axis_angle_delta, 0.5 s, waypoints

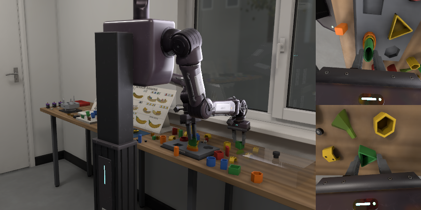R 579 -241 39, 18 0 -98, 0 100 0, 42. L 330 -99 93, -3 -17 -98, 99 -13 -1, 23. Base. Camera -961 -956 556, 75 63 -19, 65 -76 1

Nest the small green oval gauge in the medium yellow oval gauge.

right position: 0.0 0.0 0.0; rotation: 0.33 -0.93 -0.17 0.1; gripper: 3.2
left position: 0.1 -0.1 -1.9; rotation: 0.18 -0.51 0.84 0.1; gripper: 0.1
